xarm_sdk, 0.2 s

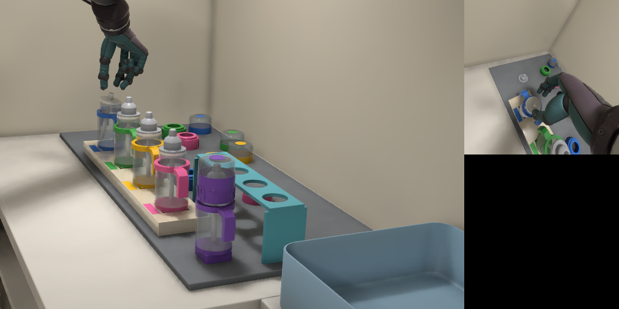R 548 207 979, -19 10 -98, 81 58 -10, 37, tips 15 21 124, 24 73 125, 6 73 125, -10 40 66, -22 40 60. Base. Camera 102 -1340 1315, 41 87 -29, 91 -41 4
arm.set_servo_cartesian([548.2, 207.5, 978.7, -174.2, -11.1, 124.4])
arm.set_gripper_position(331)
arm.move_thumb(15.3, 20.7, 124.3)
arm.move_index(24.0, 72.8, 125.5)
arm.move_middle(6.3, 73.3, 125.2)
arm.move_ring(-9.9, 39.9, 65.9)
arm.move_little(-21.8, 39.5, 59.5)
base.move(0.0, 0.0, 0.0)

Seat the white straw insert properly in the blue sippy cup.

arm.set_servo_cartesian([548.3, 207.7, 965.9, -174.2, -11.1, 124.4])
arm.set_gripper_position(334)
arm.move_thumb(15.2, 20.8, 124.3)
arm.move_index(24.0, 72.7, 125.4)
arm.move_middle(6.3, 73.3, 125.1)
arm.move_ring(-10.0, 39.9, 65.8)
arm.move_little(-21.7, 39.5, 59.6)
base.move(-0.1, 0.1, 0.0)
